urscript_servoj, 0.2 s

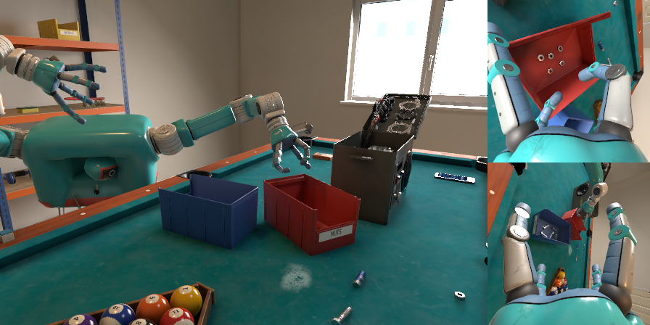R joints 112 24 -31 65 -65 77 -136, 448 116 375, -19 87 -45, 88 36 31, 126, tips 0 -73 123, 72 0 123, 0 72 123, -72 0 123. L joints 77 116 -61 93 -84 61 50, 489 646 164, 58 22 -78, 51 66 56, 37, tips 0 27 112, 96 0 109, 0 -23 111, -95 0 110. Torso joints 212. Camera 1338 349 433, -95 17 -27, 17 99 0
servoj([1.9515, 0.4159, -0.5487, 1.1422, -1.1307, 1.3513, -2.3686]) # right
rq_move(0) # right
set_thumb([0.000, -0.073, 0.123]) # right
set_index([0.072, 0.000, 0.123]) # right
set_middle([0.000, 0.072, 0.123]) # right
set_ring([-0.072, 0.000, 0.123]) # right
servoj([1.3364, 2.0291, -1.0598, 1.6226, -1.4627, 1.0573, 0.8645]) # left
rq_move(181) # left
set_thumb([0.000, 0.027, 0.112]) # left
set_index([0.096, 0.000, 0.109]) # left
set_middle([0.000, -0.023, 0.111]) # left
set_ring([-0.095, 0.000, 0.110]) # left
set_torso([0.212])

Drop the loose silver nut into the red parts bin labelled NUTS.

servoj([1.9508, 0.4161, -0.5490, 1.1431, -1.1310, 1.3508, -2.3682]) # right
servoj([1.3547, 2.0838, -1.1233, 1.6833, -1.4381, 0.9855, 0.7111]) # left
rq_move(183) # left
set_thumb([0.000, 0.024, 0.111]) # left
set_middle([0.000, -0.024, 0.111]) # left
set_ring([-0.096, 0.000, 0.109]) # left
